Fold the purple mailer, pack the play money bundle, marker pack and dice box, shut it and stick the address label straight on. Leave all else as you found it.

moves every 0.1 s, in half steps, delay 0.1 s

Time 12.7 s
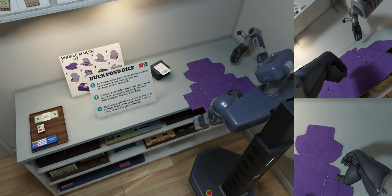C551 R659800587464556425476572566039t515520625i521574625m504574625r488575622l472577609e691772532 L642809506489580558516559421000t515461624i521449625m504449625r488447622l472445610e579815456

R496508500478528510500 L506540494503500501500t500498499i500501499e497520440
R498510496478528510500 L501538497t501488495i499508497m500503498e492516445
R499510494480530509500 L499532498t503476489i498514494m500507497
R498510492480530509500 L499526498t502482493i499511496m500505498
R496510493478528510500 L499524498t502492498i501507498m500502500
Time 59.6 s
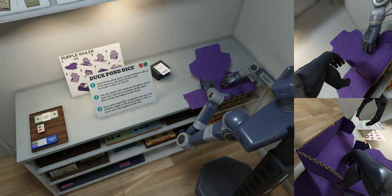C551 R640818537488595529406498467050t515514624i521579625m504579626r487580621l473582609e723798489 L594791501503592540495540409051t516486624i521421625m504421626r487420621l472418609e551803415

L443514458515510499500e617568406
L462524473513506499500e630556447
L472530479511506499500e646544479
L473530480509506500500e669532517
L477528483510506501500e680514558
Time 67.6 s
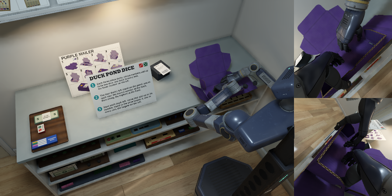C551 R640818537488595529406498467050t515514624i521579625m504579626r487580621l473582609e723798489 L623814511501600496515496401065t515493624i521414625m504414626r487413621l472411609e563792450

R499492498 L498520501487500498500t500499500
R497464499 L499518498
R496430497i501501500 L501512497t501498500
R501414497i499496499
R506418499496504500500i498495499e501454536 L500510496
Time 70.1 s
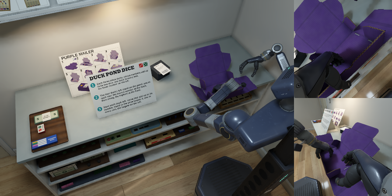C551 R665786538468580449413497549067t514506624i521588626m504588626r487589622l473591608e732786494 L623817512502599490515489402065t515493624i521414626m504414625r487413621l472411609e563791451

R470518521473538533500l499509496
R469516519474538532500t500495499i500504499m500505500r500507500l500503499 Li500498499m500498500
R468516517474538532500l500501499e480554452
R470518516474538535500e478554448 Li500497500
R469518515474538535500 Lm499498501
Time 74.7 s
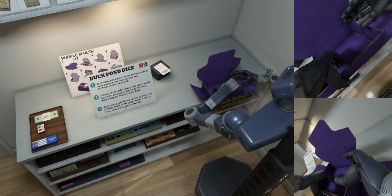C551 R651797535408521467466495594079t518511625i521604625m504606626r488608622l473602603e713819455 L623817512502599490515489402057t515489624i521415625m504419625r488423621l472422609e563791451

Rr497494501
hold
Rr498498501
Rr499501501
Rr500503501
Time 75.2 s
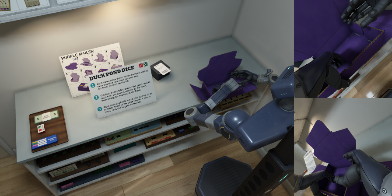C551 R651797535408521467466495594077t519513624i521604625m504606626r486603622l473602603e713819455 L623817512502599490515489402057t515489624i521415625m504419625r488423621l472422609e563791451

Rr500504500
R499506498505500502500r500505499
R500510496515500506500r500503498
R501512493517500506500r499502498
R502512495517500506500r497501498
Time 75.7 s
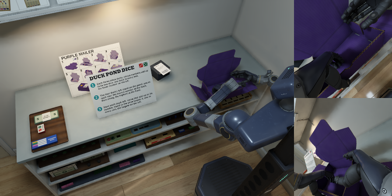C551 R651798535408521468466491593077t519513624i521604625m504606626r488608622l473602603e712819454 L623817512502599490515489402057t515489624i521415625m504419625r488423621l472422609e563791451

R502512495518500508500r496497500
R500512496517500506500r495493501
R498512496511500503500r496489503
R498512496r496491504
hold
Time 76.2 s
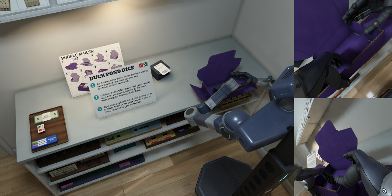C551 R652801534406520472467473590077t519513624i521604625m504606626r487606620l473603603e709820451 L623817512502599490515489402057t515489624i521415625m504419625r488423621l472422609e563791451

Rt499499500r496496503
Rt498496500r496502501
Rr496506499
Rr495509496
Rt497496500r496505497 L501494493
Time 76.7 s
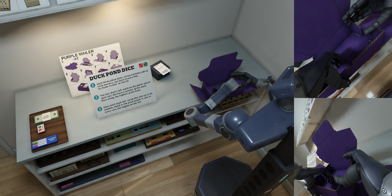C551 R652802533406520472467471590076t520514624i521604625m504606626r487604624l473603603e709820450 L623817512502599490515489402057t515489624i521415625m504419625r488423621l472422609e563791451

Rt497497500r496505496 L501472490
L502446492i500500501m500499500r500493500l500494500
L504432491t500504500i500495500m500495500r500490500l500490500
R500506500498500501500 L504424486500502500500e500460530
L500422484e497458527
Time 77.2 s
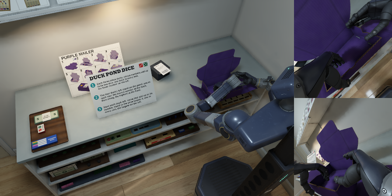C551 R651802533406520472467472590078t521512625i521604625m504606626r487612619l472604602e709820450 L623810510502599488515488402056t515489624i521418626m504418625r487419621l472418610e564787455

L487430480508508498500l500499500
L468444472516518496500
L445462462522528495500
L429478454528534494500
Rt498501500r500493504 L421486452535538492500e432562359
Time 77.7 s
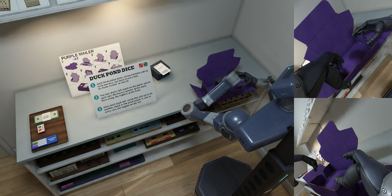C551 R652802534406520472467471590078t520512625i521604625m504606626r487612618l472604602e709820450 L617791504503600499502499400064t515493624i521414625m504414625r488414621l472411609e556784451

Rt497499501r500494504l499501500 L418486451535540492500
R499506498t497501501r499494504 L418486451535540492500
Rr497492504 L419486453535538492500
Rt496499501r495490503 L417490457533538493500
Rt496496500r494490502 L414496465529540495500
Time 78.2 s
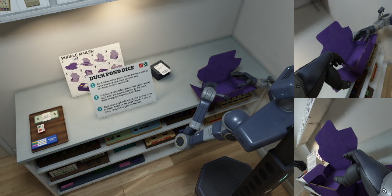C551 R651802533406520472467471590078t521512626i521604625m504606626r489608622l472605602e709821450 L597787493514596525470528409064t515493624i521414625m504414625r488414621l472411609e549803410

L412510480520540496500
L408528498508542498500
L407540510502542499500
L407544514500542500500e451458523
Rt497503498r501509496 L430546513499534503500
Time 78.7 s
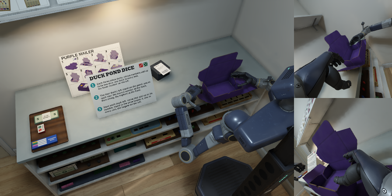C551 R651801533406520472467471590079t520511626i521604625m504606626r487599624l471605602e709820450 L574790488531589535442546433064t515493624i521414625m504414625r488414621l472411609e551805398

Rr502509496 L459550509499522503500
Rr502510496 L488556507
Rr498508497 L507560505
Rr495503500 L510544501
Rr493496503
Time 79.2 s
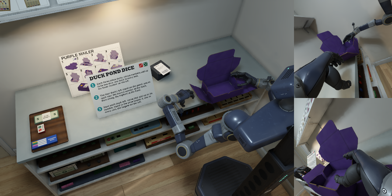C551 R651802534406520472467472590075t521515624i521604625m504606626r490612619l471605602e709820450 L562806491537589527429546447064t515493624i521414625m504414625r488414621l472411609e549803402

hold
L500500500500502500500
Rr495499501
Rt497499500
Rr495501500 L502498499
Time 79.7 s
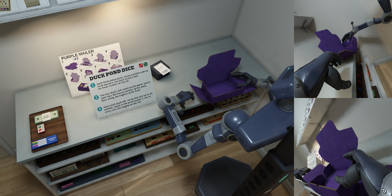C551 R651802533406520472467471590076t520514624i521604625m504606626r487611621l471605602e709820450 L562808491538589527428546448064t515493624i521414625m504414625r488414621l472411609e550804402

hold
Rt498498500r495499500
L504498500
hold
hold
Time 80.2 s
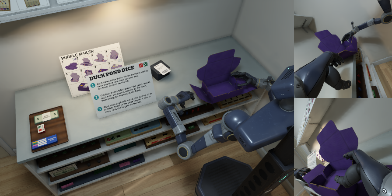C551 R651802533406520472467471590076t520514624i521604625m504606626r487612620l471605602e709820450 L562808491538589527429546447064t515493624i521414625m504414625r488414621l472411609e550804402

hold
L526496511502502499500t500494500i500506500m500505500r500505500l500504500
L550490525503504496500e503504514
L557480533505508493500t500495500i500505500m500505500r500505500l500503500e496496525
L552470536509514488500t500497500m500501500l500503500
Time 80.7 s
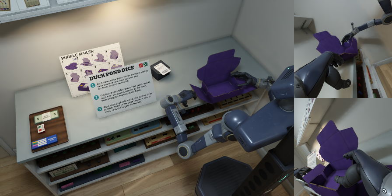C551 R651802533406520472467471590077t520513624i521604625m504606626r487612620l471605602e709820450 L566807493539588527428547449058t515490624i521417625m504416625r488416621l472414610e550804404

L550468537510516485500t500490499i500505500m500502500
L551472538510516485500t501484498i500509499m500504499
L553476539508514486500t500502500i500499500m500501500
L556480540507514484500
L553482539507512487500t499509501m500498501
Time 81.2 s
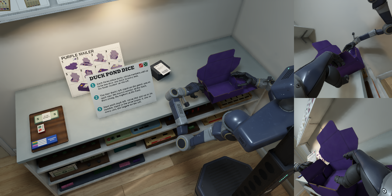C551 R651802533406520472467471590077t520513624i521604625m504606626r487612620l471605602e709820450 L582799504553580527429560463038t516477623i521426625m504422624r488420621l472418610e550802415

L551482538506508490500e502490538
L550490529503504494500
L548502521
L546514518501500502500
L543522515498500505500
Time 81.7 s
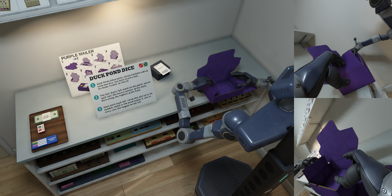C551 R651802533406520472467471590077t520513624i521604625m504606626r487612620l471605602e709820450 L596796513562574526432567471049t515486624i521422625m504420625r488420621l472418610e552801424

L534520511492500518500i500497501
L524514507487500530500
L519510506484500538500i500497500e470456528
L515508503484500541500e466448534
L511508503482498542500i500500499e472444540
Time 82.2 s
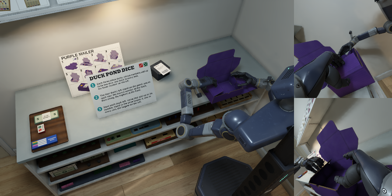C551 R651802533406520472467471590077t520513624i521604625m504606626r487612620l471605602e709820450 L603800515549585521422553467050t515486624i521420626m504421625r488420621l472418610e550796429

L512512505482498542500i500501500e480442547
L510520510482500542500
L508526514483500539500
L505518509488500525500i500501500
hold
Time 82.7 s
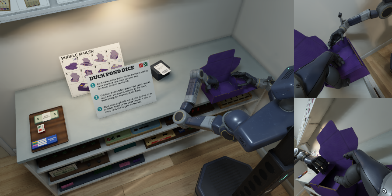C551 R652802533406520472467471590077t520513624i521604625m504606626r487612620l471605602e709821450 L605805517512599505409513461051t515486624i521420625m504421625r488420621l472418610e545781442

hold
Lm499499501
L500502500t500499500i500501500m499500500l500499500
L499512498494500501500t500495500i500505500m500505500r500505500l500503500
L500528496482500501500
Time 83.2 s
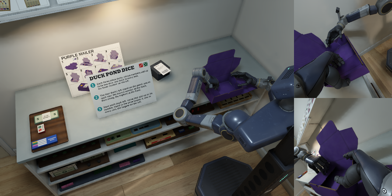C551 R652802533406520472467471590077t520513624i521604625m504606626r487612620l471605602e709821450 L605806518505600502408505461051t515486624i521421625m504420625r488420621l472418610e546780444

L500536496476502497500t500495500i500505500m501500500r500505500
L499534498477502495500t500496500i500505500r500505500l500503500
L496530500478500494500t500501500i501500500m500501500r500501500l500504500
L496526500481500494500t500494499i500502500m500503500l500506500
L496518500486500496500t500493499i500503500m500504500l500505500
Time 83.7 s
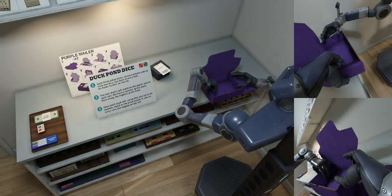C551 R652802533406520472467471590077t520513624i521604625m504606626r487612620l471605602e709821450 L604814517508598483408501461041t515481625i521428625m504421625r488426621l472423610e549780448

L495510498492500498500i499504499l500504500
L494504497t500494499i500504499m500503499r500501500l500503500
L494502497t500493499i500505499m500504499r500502500l500503500
L495500498502498499500t501493499r500501500l500501500
L495500498502498495500t500493499i500506499m500503500r500501500l501502499
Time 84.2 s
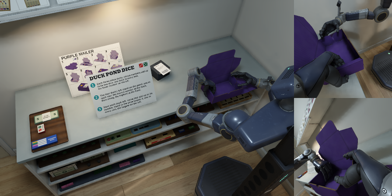C551 R652802533406520472467471590077t520513624i521604625m504606626r487612620l471605602e709821450 L603817516510597476408500461030t515474623i521430625m504427625r488426621l472429610e551781449

L495500498501500493500t500493499i500507499m500503500r500501500
L495500498501500490500t500492498i499507499m500503500l500502500
L494498497503500485500t500491497i499509498m500504499r500501500
L494498497504500482500t500490497i499509498m500505499r500502500l500502500e498512488
L495500498502500487500t500490498i500511498
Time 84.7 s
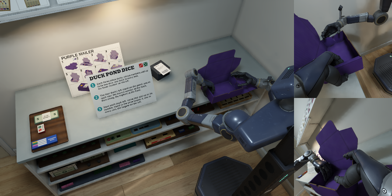C551 R652802533406520472467471590077t520513624i521604625m504606626r487612621l471605602e709821450 L602817516519596478408508461023t515470623i521433625m504430625r488427621l472430609e550783447

Lt501489497i500511497m500505499r500502500l501503500
L499498498t501487497i500512497m500505499r500502500
Lt501486496i500513496m500506498
Lt501484495i500513496m500506498r500502500l500503499
L502500499499500507500t501483495i499514496m500507498r500503500l500503499
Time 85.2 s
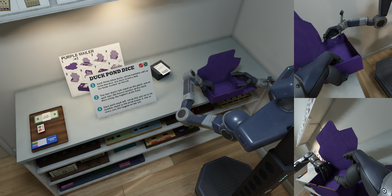C551 R652802533406520472467471590077t520513624i521604625m504606626r487612620l471605602e709820450 L602817516524595478409514461021t516469623i521434625m504431625r488430621l473431610e550784446

L504500500497500524500t501482494i499514496
L504500500498500529500t501481494i499514496m500507498r500503499l500503500
L504502500497500520500t501479493i499514496
L499502498499500503500t502477492i499515496m500507498
L495502498502500483500t502474490i500514495l500502500
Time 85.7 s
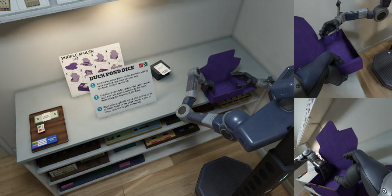C551 R652802533406520472467471590077t520513624i521604625m504606626r487612620l471605602e709820450 L602816516508597477408499461020t515470624i521437625m504434624r488432621l472434609e550780449

L492502498505500472500
L492500498505500468500t503473489i500516495m501507498l500502500
L497500499501500477500t502474490i499516495m501507498r500502500l500503500e501514490
L503498501499500494500t502475490i499517494m500507498
L507498501496500514500t502474489i499517493m500506498r500502500l500503499
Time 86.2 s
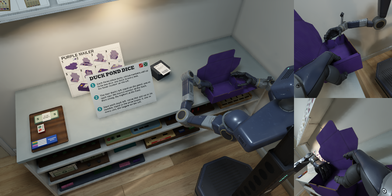C551 R651802533406520472467471590077t520513624i521604625m504606626r487612620l471605602e709821450 L601817515528594479409518461011t516464622i522440625m505438624r488434621l472436609e550785445

L510500501493498529500t502473488i499518493m500507498r500502500l500504499
L510500501493498529500r500502500
Lt502475488m500505498r500502500l500500501
Lt502474488i497516494m500506498r500502500
L504500500500500500500r500502500l501501500
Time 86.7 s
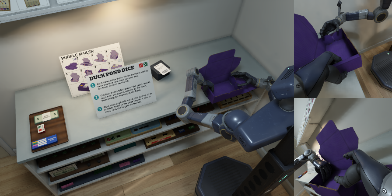C551 R652802534406520472467471590077t520513624i521604625m504606626r486612620l471605602e709821450 L601817515511596475408500460004t516462622i523444624m504442623r488437621l472439609e550780448

Li498516493r500502500
R500498500t495501501i500493501m500494500r501488501l501495503
R500480500i500488501m500488500r501482501l501491505 Lt503473487r500502500l500501500
R498462496498500496500t496501500m500489500e514494508
R495456487501504490500i500494499m500489500r500487500l500491504e513496502 L502500499
